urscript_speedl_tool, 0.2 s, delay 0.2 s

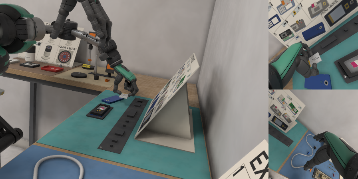R -116 51 545, 0 100 0, 99 0 -13, 96, tips 15 -12 123, 21 106 124, 4 106 125, -13 107 122, -28 104 102. L 2 315 992, 1 100 0, -98 1 21, 17, tips 17 -24 107, 17 -68 108, 6 -45 65, -10 -41 58, -21 -40 53. Base. Camera 359, 4 27 96, 99 -14 0

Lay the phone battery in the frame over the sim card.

speedl(in_tool([0.000, 0.000, 0.000, 0.00, 0.00, 0.00]), a=5) # right
rq_move(0) # right
set_thumb([0.000, 0.000, 0.000]) # right
set_index([0.000, 0.000, 0.000]) # right
set_middle([0.000, 0.000, 0.000]) # right
set_ring([0.000, 0.000, 0.000]) # right
set_little([0.000, 0.000, 0.000]) # right
speedl(in_tool([0.170, 0.104, 0.043, 0.00, 0.00, 0.00]), a=5) # left
rq_move(249) # left
set_thumb([0.000, 0.000, 0.000]) # left
set_index([0.000, 0.000, 0.000]) # left
set_middle([0.000, 0.000, 0.000]) # left
set_ring([0.000, 0.000, 0.000]) # left
set_little([0.000, 0.000, 0.000]) # left
set_base([0.000, 0.000, 0.00])
